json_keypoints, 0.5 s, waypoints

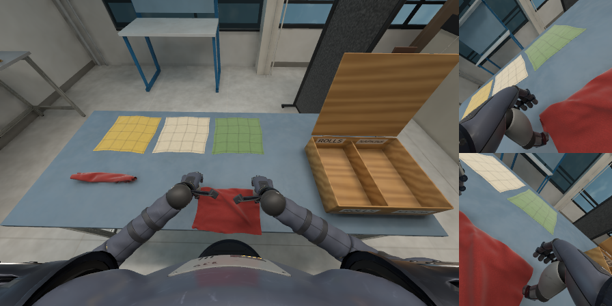R 375 -114 68, 1 0 -100, 100 -1 1, 61, tips 15 9 125, 21 85 125, 4 84 125, -12 85 122, -28 87 109. L 393 136 69, 1 0 -100, -100 1 -1, 60, tips 15 -9 124, 21 -84 125, 4 -85 125, -13 -85 121, -28 -88 110. Base. Head 0 54. Camera 124 0 715, 58 0 -81, 0 -100 0
{"right": {"points": [373.7, -114.2, 188.3, 335.1, -113.3, 67.7, 415.7, -114.1, 68.9], "thumb": [14.6, 8.8, 124.6], "index": [21.2, 84.6, 125.3], "middle": [3.7, 84.3, 125.4], "ring": [-12.4, 85.1, 121.8], "little": [-27.6, 87.1, 109.0]}, "left": {"points": [392.0, 135.7, 188.6, 353.1, 136.2, 68.2, 433.4, 135.3, 69.0], "thumb": [15.0, -9.2, 124.4], "index": [21.1, -84.4, 125.4], "middle": [4.0, -84.5, 125.4], "ring": [-12.7, -85.0, 121.5], "little": [-27.9, -87.5, 109.6]}, "base": [0.0, 0.0, 0.000], "head": [0.000, 0.948]}

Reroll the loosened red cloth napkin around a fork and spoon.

{"right": {"points": [379.9, -114.3, 188.3, 341.0, -113.1, 67.8, 421.9, -114.3, 68.8], "thumb": [14.7, 8.3, 124.6], "index": [21.2, 85.1, 125.3], "middle": [3.7, 84.5, 125.5], "ring": [-12.7, 84.7, 121.8], "little": [-27.3, 87.4, 109.0]}, "left": {"points": [398.0, 135.4, 186.6, 358.9, 136.2, 66.2, 439.6, 135.3, 67.0], "thumb": [15.5, -9.7, 124.4], "index": [21.1, -84.6, 125.3], "middle": [4.0, -84.7, 125.4], "ring": [-12.7, -85.2, 121.5], "little": [-27.6, -86.8, 109.7]}, "base": [0.2, 0.0, 0.000], "head": [-0.002, 0.948]}
